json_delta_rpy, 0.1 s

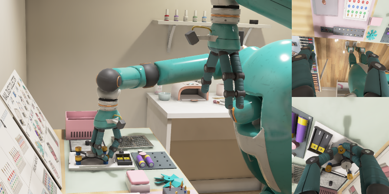R 553 -103 42, 0 -1 -100, 89 46 0, 10, tips 0 -14 145, 12 13 146, -12 13 146. L 384 302 318, 0 0 -100, 0 -100 0, 126, tips 0 75 145, 12 -74 147, -12 -74 147. Base. Camera 746 1070 481, -25 -95 -21, -97 25 4

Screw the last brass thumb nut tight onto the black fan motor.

{"right": {"position": {"x": 0.2, "y": 0.6, "z": 0.7}, "rotation": {"roll": 0.2, "pitch": -0.2, "yaw": -11.2}, "grip": 0.00, "index": {"index_x": 0.0, "index_y": 1.7, "index_z": 0.8}}}
